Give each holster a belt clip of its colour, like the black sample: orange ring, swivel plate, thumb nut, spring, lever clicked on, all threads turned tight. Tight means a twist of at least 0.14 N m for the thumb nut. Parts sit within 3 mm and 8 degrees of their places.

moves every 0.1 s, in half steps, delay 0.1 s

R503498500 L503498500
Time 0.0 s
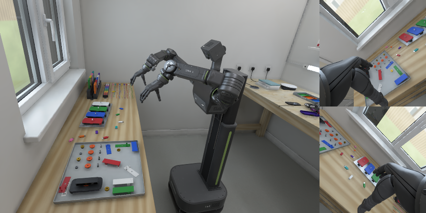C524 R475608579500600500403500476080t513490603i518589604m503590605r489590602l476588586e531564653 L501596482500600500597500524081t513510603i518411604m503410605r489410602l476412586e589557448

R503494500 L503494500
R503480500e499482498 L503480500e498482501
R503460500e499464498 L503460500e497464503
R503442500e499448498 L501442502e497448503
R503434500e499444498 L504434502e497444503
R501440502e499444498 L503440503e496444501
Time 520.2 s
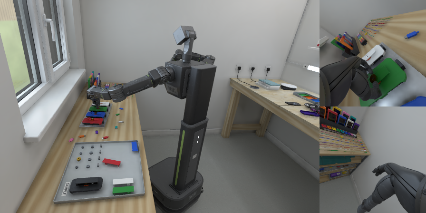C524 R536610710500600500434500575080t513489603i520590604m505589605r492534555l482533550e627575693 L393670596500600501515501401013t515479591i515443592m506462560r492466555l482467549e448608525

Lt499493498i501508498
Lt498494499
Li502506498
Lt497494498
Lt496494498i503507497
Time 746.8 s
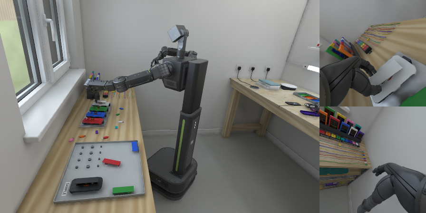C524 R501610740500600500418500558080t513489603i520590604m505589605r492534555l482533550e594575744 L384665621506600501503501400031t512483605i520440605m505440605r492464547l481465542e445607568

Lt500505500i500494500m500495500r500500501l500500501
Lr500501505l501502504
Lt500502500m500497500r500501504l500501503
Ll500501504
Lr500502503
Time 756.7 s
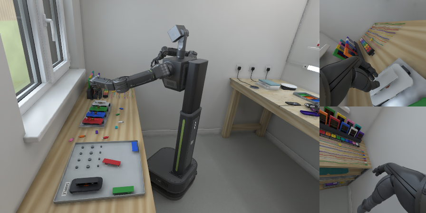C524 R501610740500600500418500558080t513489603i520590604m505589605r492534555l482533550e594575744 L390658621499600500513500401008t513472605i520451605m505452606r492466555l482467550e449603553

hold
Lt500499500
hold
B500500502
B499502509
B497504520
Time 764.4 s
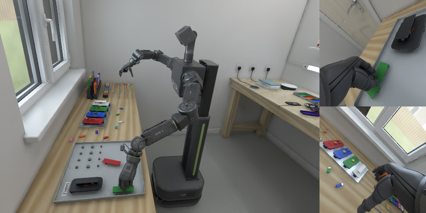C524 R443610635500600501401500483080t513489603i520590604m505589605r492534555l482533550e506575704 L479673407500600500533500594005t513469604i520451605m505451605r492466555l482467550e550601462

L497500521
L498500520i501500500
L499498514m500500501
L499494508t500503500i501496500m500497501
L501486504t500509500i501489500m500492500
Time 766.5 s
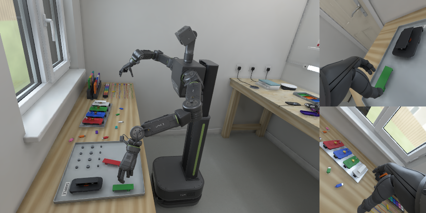C524 R443610635500600501401500483080t513489603i520590604m505589605r492534555l482533550e506575704 L479663411500600500528500596044t512489604i520432605m505432605r492466555l482467550e554597460

L521500506499440498500
L520506504499440498500
L517512504500452500500
L511516504500466500500
L508514503498480501500
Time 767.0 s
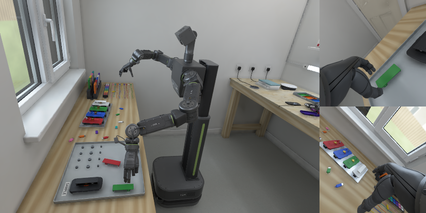C524 R443610635500600501401500483080t513489603i520590604m505589605r492534555l482533550e506575704 L483663412500600500489500599044t512489604i520432605m505432605r492466555l482467550e550599461

hold
hold
hold
hold
L502508496502504499500t500496500i500501500m500501500
L502520490502506499500t501490499i500504500m500504499r500500499l500500499
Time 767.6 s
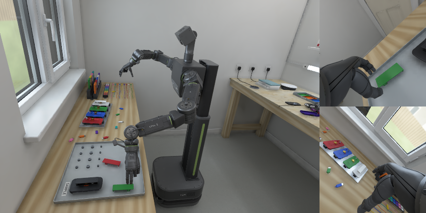C524 R443610635500600501401500483080t513489603i520590604m505589605r492534555l482533550e506575704 L483665412500600499481500598044t512489604i520432605m505432605r492466555l482467550e548600462

L502536487t500496500i500502500m500502500r499500500l501500500e482512507
L502544490500504500500t500502500l500500501e481514508
L502542496m500499500r500500501l500500501
L503536500m500499500
L501526502
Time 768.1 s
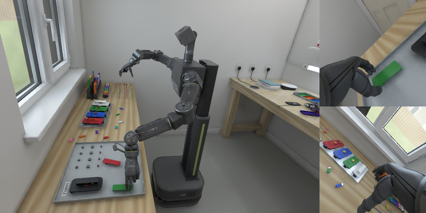C524 R443610635500600501401500483080t513489603i520590604m505589605r492534555l482533550e506575704 L483672410500600500484500599039t513486604i520434605m505434605r491466555l482467550e545603463

L503516500
hold
L501502502
hold
Lt500497500i500503500m500503500
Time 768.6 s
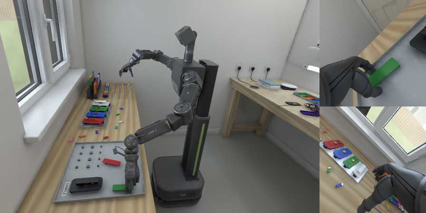C524 R443610635500600501401500483080t513489603i520590604m505589605r492534555l482533550e506575704 L484676410500600500484500599040t513487604i520434605m505434605r492466556l482467550e544604464

Lt500495500i500505500m500505500
Lt500495500i500505500
Lt500496500i500505500m500505500
Lt500496500i500505500m500505500
Lt500501500i500501500m500505500
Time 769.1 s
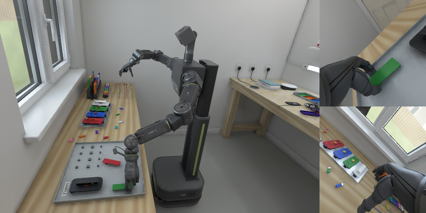C524 R443610635500600501401500483080t513489603i520590604m505589605r492534555l482533550e506575704 L483676410500600500484500599030t513482604i520440605m505440605r492466556l482467550e544605464

Lt500497500i500502500m500501500
Lt501489498i499504499m500503499r500500498l500500498
Lt501482496i499508498m500505498l501500498
Lt502481495i499509498m500507497r500500497l501500498
Lt502481495i499511497m499509497l501500498
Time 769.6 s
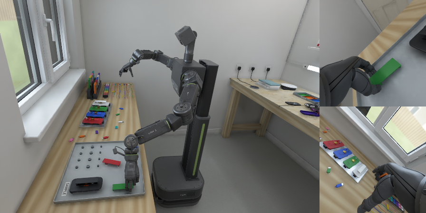C524 R443610635500600501401500483080t513489603i520590604m505589605r492534555l482533550e506575704 L483676410500600500484500599027t512481604i520441605m506441605r492466554l482467549e544605464

L501492502r500500498
L501486502r500500498l500500498
L503474500r500500498l500500498
L504462502
L504442502r500500498l500499498
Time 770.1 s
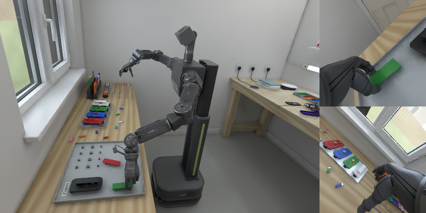C524 R443610635500600501401500483080t513489603i520590604m505589605r492534555l482533550e506575704 L483673410500600500484500599027t512481604i520442605m505442605r492467551l482467546e545604464

L501428502
L501422502
L501426502r500499498l500499499
L503448503
L501470502
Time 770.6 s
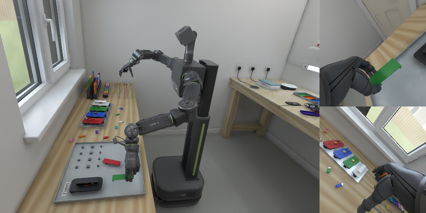C524 R443610635500600501401500483080t513489603i520590604m505589605r492534555l482533550e506575704 L484660410500600500484500599027t512481604i520442605m505442605r492466548l482466544e549598461

hold
hold
Lr500499499l500499499
hold
B500500497
B501499490
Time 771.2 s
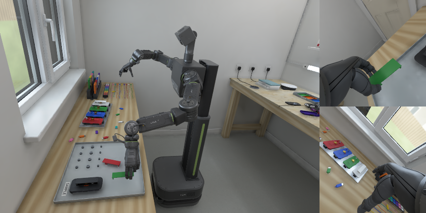C524 R443610635500600501401500483080t513489603i520590604m505589605r492534555l482533550e506575704 L483658410500600500484500599027t512481604i520442605m505442605r492465547l482464543e549597461

B503497478
B505496466
B506494455
B507493445
B507492436
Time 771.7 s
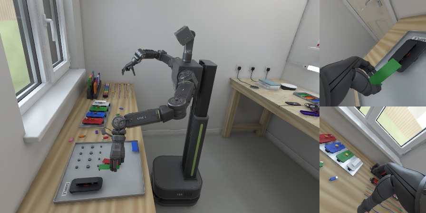C524 R447610651500600501400500494080t513489603i520590604m505589605r492534555l482533550e515575711 L462658422500600500495500600027t512481604i520442605m505442605r492465547l482464543e536597465

B508492429
B509491424
B510490421
B510489419
B509489418
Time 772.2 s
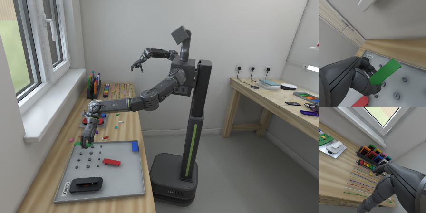C524 R462610686500600501402500521080t513489603i520590604m505589605r492534555l482533550e543575725 L416658462501600500522500598026t512481604i520442605m505442605r492465547l482464543e500597483

B509490420
B509491424
B509492430
B507492437
B506493446
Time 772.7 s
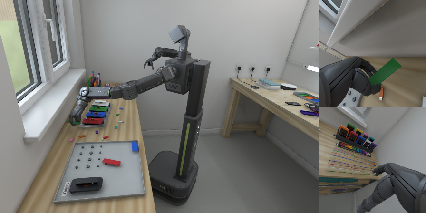C524 R488610717500600500412500547080t513489603i520590604m505589605r492534555l482533550e577575733 L382657514501600500547500588026t512481604i520442605m505442605r492465547l482464543e468597512

B505494456
B504496467
B503498479
B502499490
hold
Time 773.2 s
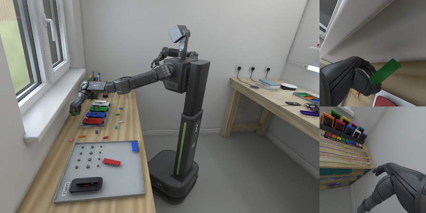C524 R503610729500600500418500558080t513489603i520590604m505589605r492534555l482533550e595575733 L372657541500600500558500581026t512481604i520442605m505442605r492465547l482464543e455597530

Lt501481495r499499500
hold
hold
hold
hold
L506494510500514500500
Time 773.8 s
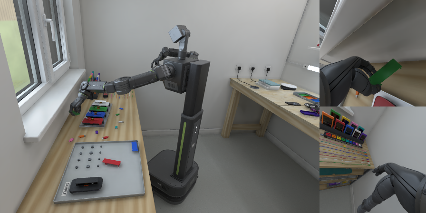C524 R503610729500600500418500558080t513489603i520590604m505589605r492534555l482533550e595575733 L372658541500600500558500581026t512481604i520442605m505442605r491464547l482464543e454597531

L508490522500530500500
L511488538501550502500
L514488551501564502500
L515490558501574502500
L518492561500578500500
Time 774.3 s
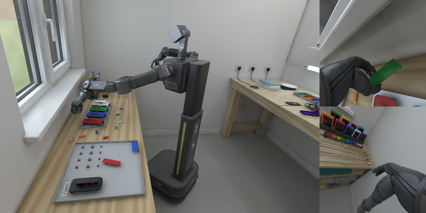C524 R503610729500600500418500558080t513489603i520590604m505589605r492534555l482533550e595575733 L373656546500600500575500566026t512481604i520442605m505442605r491464547l482464543e457595527

L518494561500580500500
L518494561500580500500
L518496561502580499500
L516496562502580499500
L515496561503580500500
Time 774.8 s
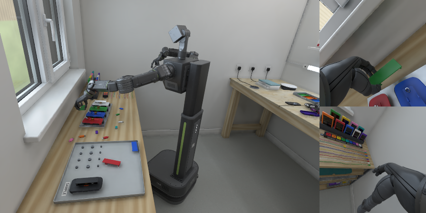C524 R503610729500600500418500558080t513489603i520590604m505589605r492534555l482533550e595575733 L376655559500600499599500516026t512481604i520442605m505442605r491464547l482464543e461592522

L515496561501580502500
L516498562501580502500
L516498562501580502500
L516500562502580499500
L515500561502580499500
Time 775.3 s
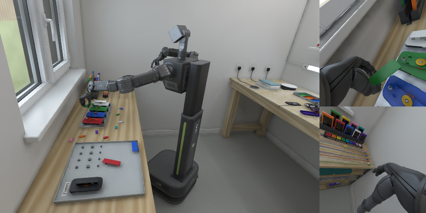C524 R503610729500600500418500558080t513489603i520590604m505589605r492534555l482533550e595575733 L379655571500600499592500461026t512481604i520442605m505442605r491464547l482464543e461592521

L516500562502580499500
L516502562501580502500
L516504562501580502500e471526546
L516506562501580502500
L515506558501578502500
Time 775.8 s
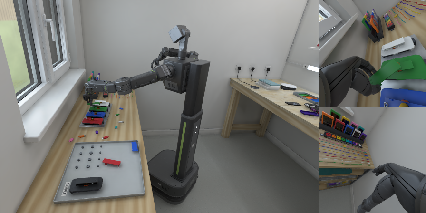C524 R502610729500600500418500558080t513489603i520590604m505589605r492534555l482533550e595575733 L382656584500600500557500418026t512481604i520442605m505442605r491464547l482464543e457596528

L516510555500572500500
L514512544500558500500
L510514533500544500500
L507510518
L505506509500512500500
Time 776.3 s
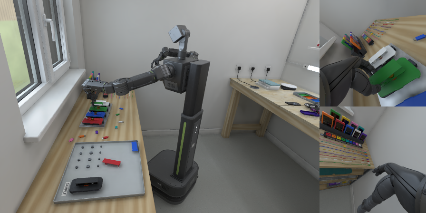C524 R502610729500600500418500558080t513489603i520590604m505589605r492534555l482533550e595575733 L385658594500600500513500401026t512481604i520442605m505442605r491464547l482464543e451602539

Lt503481495m501509497
hold
hold
hold
hold
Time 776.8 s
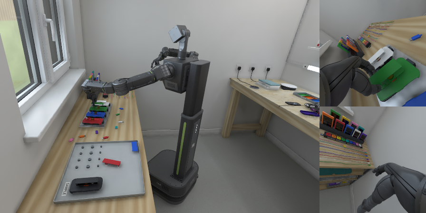C524 R503610729500600500418500558080t513489603i520590604m505589605r492534555l482533550e595575733 L385659595500600500508500400026t512481604i520442605m506442605r491464547l482464543e450603541

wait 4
L503502497507498499500
L505506496514498498500
L506510495521496497500
L506512495519496497500
L506514495514498498500
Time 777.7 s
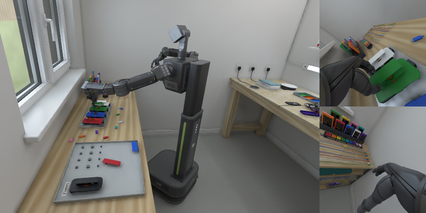C524 R503610729500600500418500558080t513489603i520590604m505589605r492534555l482533550e595575733 L386661595501600508510508401026t512481604i520442605m506442605r491464547l482464543e451604540

L503512497
L502508499
L502506499
hold
L503502500
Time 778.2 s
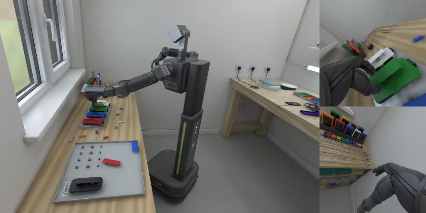C524 R503610729500600500418500558080t513489603i520590604m505589605r492534555l482533550e595575733 L386663595502599512510512401026t512481604i520442605m506442605r491464547l482464543e452606540

L503500503
hold
hold
L501500502t504481495i498510498m499509497
L503502500
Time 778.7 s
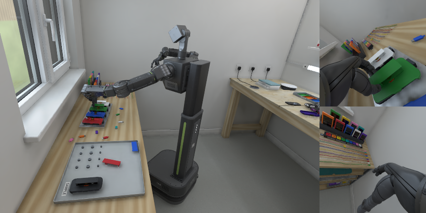C524 R503610729500600500418500558080t513489603i520590604m505589605r492534555l482533550e595575733 L386663595502599512510512401026t513481604i520442605m506442605r491464547l482464543e452606541

hold
L503502500
L502502499t501481494m499508497
L502502499497500500500
L503502500493500501500
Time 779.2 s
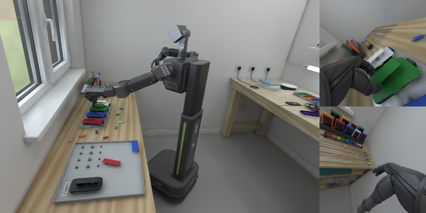C524 R503610729500600500418500558080t513489603i520590604m505589605r492534555l482533550e595575733 L386664595502599512510512401026t515481604i519442606m505443605r491464547l482464543e452607541

L501502502489500499500t500481495
L503502503484500500500
L501504504482500497500t499484496i500509498m500507498
L503504503486500499500t500493499i500504499m500503499
L501502502492500499500t501500500i500499500m500499500
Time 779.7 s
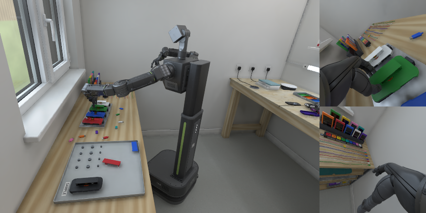C524 R503610729500600500418500558080t513489603i520590604m505589605r492534555l482533550e595575733 L386665596503600503510503401027t513481604i520442606m505442605r491464547l482464543e451606542

Lt501501500i499498500
L503498500t501501500i499498500m500498500
Lt501502500i500498500m500498500
Lt501504500i500495500m500495500
Lt499505500i500494500m500494500r500500501l500501501
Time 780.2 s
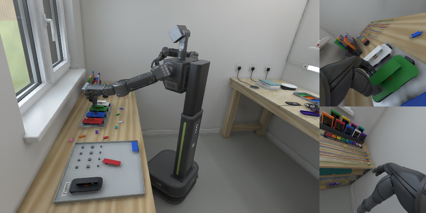C524 R503610729500600500418500558080t513489603i520590604m505589605r492534555l482533550e595575733 L386665596503600501510500401033t514484605i519439606m505439605r491464547l482464543e450606543

Lt499503500i500496500r500502505l500501503
Lt498501500r500501504l501502505
Lt499500500r500502504l500501503
Li501500500r501502503l501502503
Lr500501503l501501502
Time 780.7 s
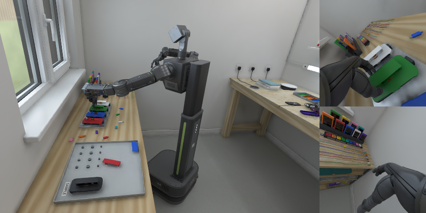C524 R503610729500600500418500558080t513489603i520590604m505589605r492534555l482533550e595575733 L386665596503600501510500401041t513488605i519434606m505434605r491466552l482466547e450606543

Lr500500502l501501502
hold
Lr500499501l500500501
hold
L502496499
L503490500498500504500
L503482500
L504476499500500506500
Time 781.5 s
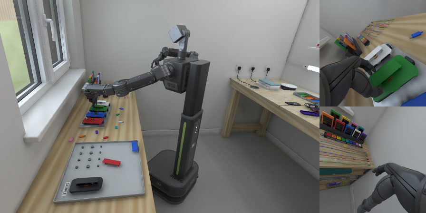C524 R503610729500600500418500558080t513489603i520590604m505589605r492534555l482533550e595575733 L386665596502600500510500401041t513488605i520434606m505434605r492466555l482468550e450605543

L504474499t500495500i500506500m500504500
L506478498t500490500i500511500m500510500
L511482501500500500500t500488500i500514500m500512500
L514488501t500489500m500512500
L517490501t500491500i500507499m500505500
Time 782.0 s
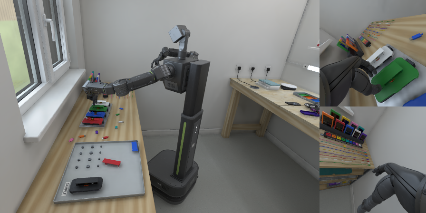C524 R503610729500600500418500558080t513489603i520590604m505589605r492534555l482533550e595575733 L386661596500600500510500401023t513479605i520444606m505443605r492466555l482468550e451603540

L518494500t500497500m500505500
L518498500m500501499
L518500500t500494498i499504499m500504498
L516502500t500498500i499500500m500501500
L514504501t500493498i499502499m500503499r500500499
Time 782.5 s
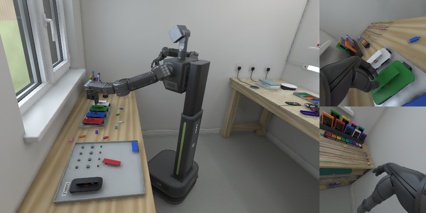C524 R503610729500600500418500558080t513489603i520590604m505589605r492534555l482533550e595575733 L389660596500600500510500401008t513471604i520452605m505450604r492466555l482468550e452602537

L513506500t501488496i499505498m500505498r500500497l500500498
L510506499t500501500i500499500m500499500r500500501l500499500
L507506499t500498499i500500501m500501500r500500501l500499500
L503506500t499506502i501497501m500497502r500500502l500500501
L502508499
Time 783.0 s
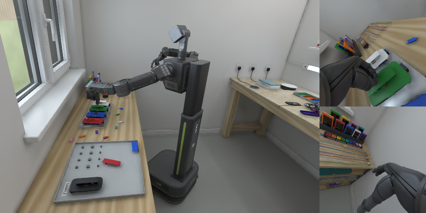C524 R503610729500600500418500558080t513489603i520590604m505589605r492534555l482533550e595575733 L391661596500600500510500401000t513465603i519453605m505453604r492466555l482467549e453602535

L502510499e497500505
L502512499t500502501e497500505
L503514500
L503514500
L503518500
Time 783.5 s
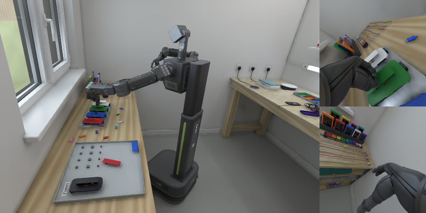C524 R503610729500600500418500558080t513489603i520590604m505589605r492534555l482533550e595575733 L391663596500600500510500401006t512470604i520451605m505451605r492466556l482467550e453603536

L503522500i500500501
L502526499
L502528499t501500500
L502530499
L502532499i500498501
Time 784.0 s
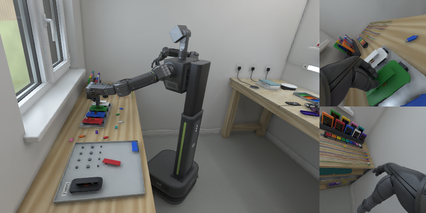C524 R503610729500600500418500558080t513489603i520590604m505589605r492534555l482533550e595575733 L392664596499600500510500401006t512471605i520453605m505451605r492466556l482467550e453603537

L502534499
L500536497t502498500i501497501
Li501496501
L500532497m501500500
L500522497i501496501
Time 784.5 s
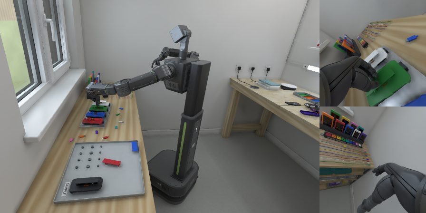C524 R504610729500600500418500558080t513489603i520590604m505589605r492534555l482533550e595575733 L392664596499600500511500401006t512471605i520453605m505451605r492466556l482467550e453603537

L500512497i501496501
L502502499t503498499i501496501
L502490499t503498500
L503478500i501496501
L504472499t501500500m499500500
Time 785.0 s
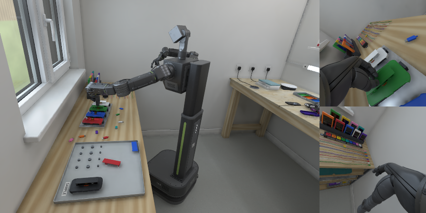C524 R502610729500600500418500558080t513489603i520590604m505589605r492534555l482533550e595576733 L391664596500600500510500401005t514469604i520450606m506452605r492466556l482467550e453603536

L504476499t498501500i500501500
Li499503499
hold
hold
hold
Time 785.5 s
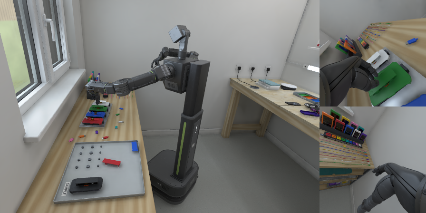C524 R503610729500600500418500558080t513489603i520590604m505589605r492534555l482533550e595575733 L391660596500600500510500401006t513469604i520451605m505451605r492466556l482467550e453601535

hold
L504494499
L503490500
L502484499
L502482499
L502486499
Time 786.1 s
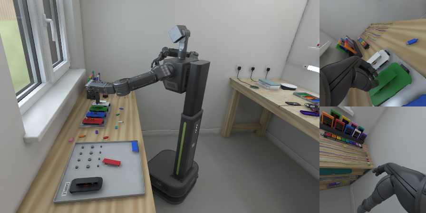C524 R503610729500600500418500558080t513489603i520590604m505589605r492534555l482533550e595575733 L391659596500600500510500401006t513470604i520451605m505451605r492466556l482467550e453601535

hold
L503496500
hold
hold
hold
B498503503
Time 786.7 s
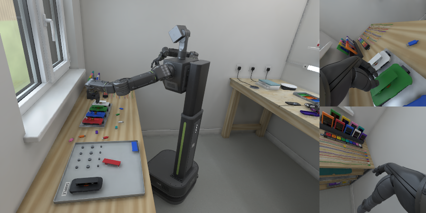C524 R503610729500600500418500558080t513489603i520590604m505589605r492534555l482533550e595575733 L391657596500600500510500401006t513470604i520451605m505451605r492466556l482467550e453600534

B491511511
B481522524
B471533536
B464541544
B460545548
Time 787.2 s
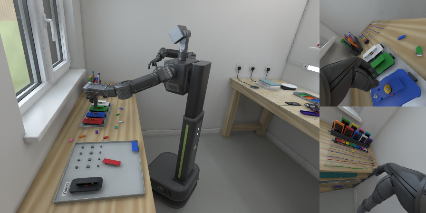C524 R495610712500600500414500551080t513489603i520590604m505589605r492534555l482533550e589575725 L394657570500600499518499402006t513470604i520451605m505451605r492466556l482467550e459600517

B460545550
B462542547
B467537540
B475528530
B486517519
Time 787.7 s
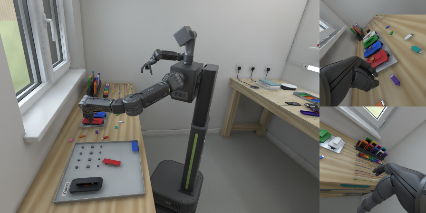C524 R483610669500600501407500537080t513489603i520590604m505589605r492534555l482533550e573575698 L407658514500600500534500406006t513470604i520451605m505451605r492466556l482467550e479600472

B495508509
B497511510
B493523519
B488538532
B484549541
